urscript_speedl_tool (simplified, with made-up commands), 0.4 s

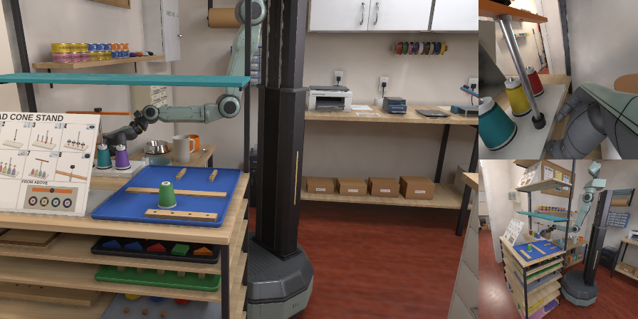R -529 450 1399, -10 74 -67, -99 0 15, 22, tips 16 27 148, 20 84 150, 8 52 90, -14 49 80. Base. Camera 1327, 0 31 95, 100 0 0

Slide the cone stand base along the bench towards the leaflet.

speedl(in_tool([0.036, 0.005, 0.033, 0.00, 0.00, 0.00]), a=5)
rq_move(207)
set_thumb([0.007, 0.002, 0.001])
set_index([0.000, 0.000, 0.000])
set_middle([0.000, 0.000, 0.000])
set_ring([0.000, 0.000, 0.000])
set_base([0.000, 0.000, 0.000])
